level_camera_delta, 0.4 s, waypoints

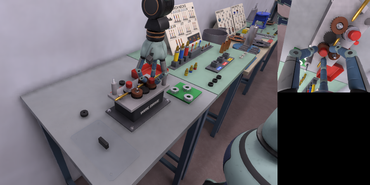R 58 336 556, 0 100 0, -73 0 69, 36, tips 0 -26 146, 22 13 146, -23 13 146. Base. Camera 467, 2 59 81, 100 -3 0

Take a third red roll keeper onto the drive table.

R500500500500500500490t500507500i495497500m504498500 B500500500
